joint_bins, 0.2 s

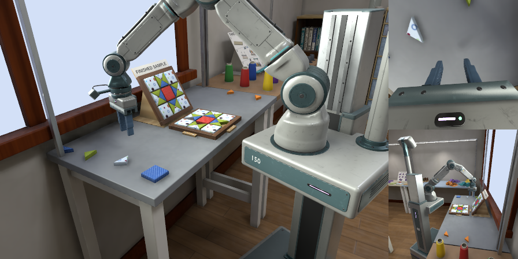R joints 67 41 21 92 -17 50 -40, 399 -442 910, 0 1 -100, 0 -100 -1, 43. Torso joints 516. Base. Camera 760 398 1300, -56 -72 -41, -78 63 -4

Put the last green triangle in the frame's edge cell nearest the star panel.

116 151 135 86 120 150 99 100 128 128 128 128
